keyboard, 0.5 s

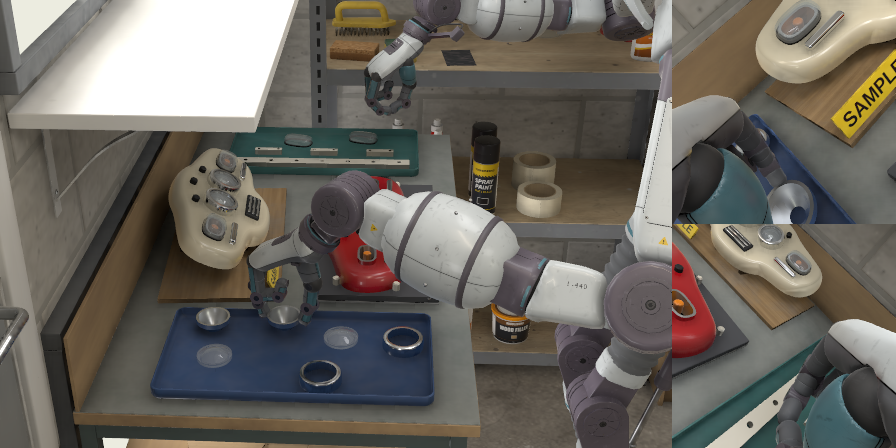R 107 806 1980, 0 100 0, -93 0 -37, 0, tips 24 48 133, 28 65 136, 9 54 86. L -92 882 1332, 0 100 -1, 95 -1 -32, 30, tips 22 -22 153, 22 -92 155, 9 -54 86. Base. Camera 925, 0 48 88, 100 1 0

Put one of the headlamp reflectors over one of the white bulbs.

L> a1 r17 x15 middle 0 0 -5
